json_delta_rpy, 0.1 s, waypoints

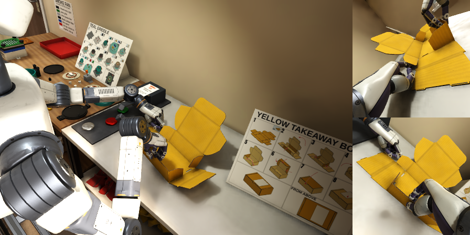R 462 20 849, -3 -1 -100, 99 15 -3, 0, tips 15 39 124, 20 52 126, 5 51 124, -12 48 122, -28 49 109. L 605 205 788, 16 -37 -91, -37 84 -41, 0, tips 33 -78 94, 28 -109 122, 5 -40 64, -10 -38 59, -22 -38 55. Base. Camera 72 -609 1575, 50 64 -59, 81 -58 6

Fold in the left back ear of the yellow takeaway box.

{"right": {"position": {"x": -0.1, "y": 0.6, "z": -2.0}, "rotation": {"roll": -0.1, "pitch": 0.1, "yaw": -0.5}, "thumb": {"thumb_x": 2.1, "thumb_y": 31.0, "thumb_z": -16.0}, "index": {"index_x": -0.4, "index_y": -19.3, "index_z": -9.7}, "middle": {"middle_x": 0.1, "middle_y": -4.8, "middle_z": -2.7}, "ring": {"ring_x": 0.3, "ring_y": -5.0, "ring_z": -3.0}, "little": {"little_x": 0.1, "little_y": 0.0, "little_z": 0.0}}, "left": {"position": {"x": -29.8, "y": -13.2, "z": 15.6}, "rotation": {"roll": -0.1, "pitch": 0.1, "yaw": 1.0}, "thumb": {"thumb_x": 0.1, "thumb_y": 0.1, "thumb_z": 0.6}, "index": {"index_x": 0.4, "index_y": -0.4, "index_z": -0.2}, "middle": {"middle_x": 0.0, "middle_y": 0.3, "middle_z": 0.1}, "ring": {"ring_x": 0.0, "ring_y": -0.1, "ring_z": 0.0}, "little": {"little_x": 0.4, "little_y": 0.9, "little_z": 0.4}}, "base": {"forward": 0.0, "left": -0.1, "turn_left": 0.0}}
